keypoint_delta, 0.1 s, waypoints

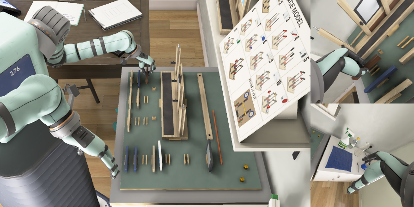R -131 653 389, 0 100 0, 85 0 -53, 81, tips 13 -10 103, 18 89 104, 3 90 105. L -35 1049 1090, 0 100 0, -100 0 1, 3, tips 12 -31 104, 18 -46 105, 3 -47 104. Base. Camera 1106, 0 76 65, 100 0 0

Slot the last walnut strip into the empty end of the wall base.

R501500500499500500499501500 L534445492504499499495499499t501487496i499509497m500503498 B500500500
